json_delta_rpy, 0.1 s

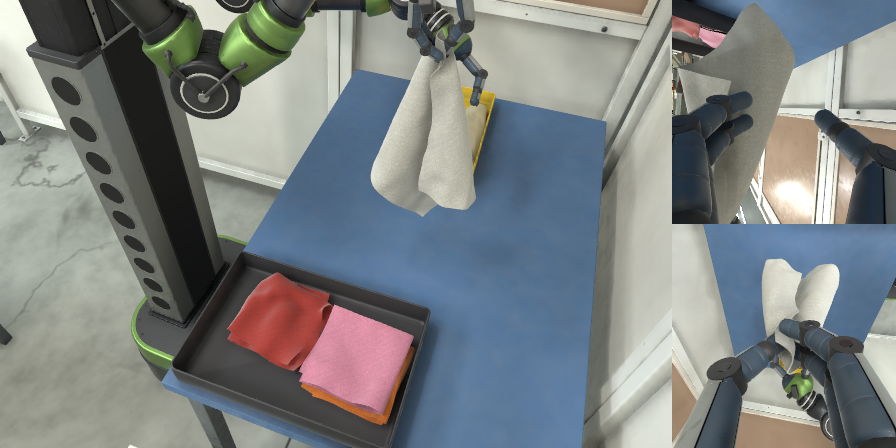R 559 -17 477, 15 12 -98, -97 -17 -17, 0, tips 0 -3 146, 12 4 146, -12 5 148. L 568 158 272, 40 -78 -49, 89 46 0, 56, tips 0 37 145, 12 -36 147, -12 -36 147. Base. Camera 689 -718 892, -25 60 -75, 92 39 0

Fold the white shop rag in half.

{"right": {"position": {"x": -1.2, "y": 1.0, "z": 0.0}, "rotation": {"roll": 0.0, "pitch": 0.0, "yaw": 0.6}}, "left": {"position": {"x": 3.2, "y": 0.2, "z": 0.1}, "rotation": {"roll": 0.0, "pitch": 0.0, "yaw": -0.4}}}
